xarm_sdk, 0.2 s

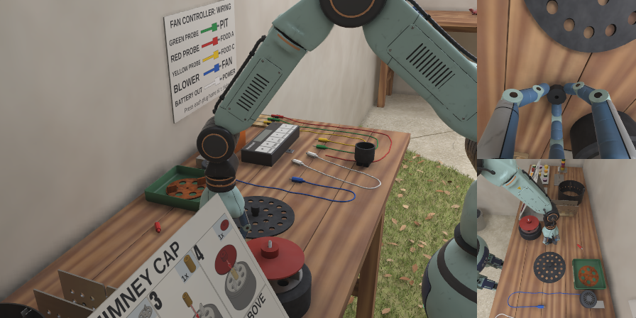R 459 143 20, 1 0 -100, -99 16 -1, 28, tips 0 -22 147, 19 11 147, -20 12 147. Base. Camera 12 854 618, 45 -79 -42, -88 -48 -4
arm.set_servo_cartesian([459.3, 142.8, 19.9, -179.6, 0.1, -99.1])
arm.set_gripper_position(170)
arm.move_thumb(0.0, -21.6, 147.3)
arm.move_index(19.0, 11.0, 147.1)
arm.move_middle(-19.7, 11.7, 147.1)
base.move(0.0, 0.0, 0.0)

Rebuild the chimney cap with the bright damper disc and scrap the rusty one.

arm.set_servo_cartesian([459.3, 142.8, 20.9, -179.6, 0.1, -99.1])
arm.set_gripper_position(68)
arm.move_thumb(0.0, -7.6, 140.3)
arm.move_index(3.0, 2.0, 138.1)
arm.move_middle(-2.7, 1.7, 138.1)
